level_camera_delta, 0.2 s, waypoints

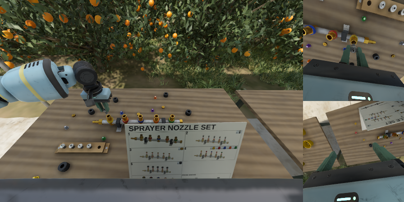R 414 99 194, 0 100 0, -100 0 0, 110. L -243 405 332, 1 100 0, -100 1 1, 20. Base. Camera 567, 0 72 69, 100 0 0

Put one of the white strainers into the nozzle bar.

R500500500 L500501500500500500481 B500500500
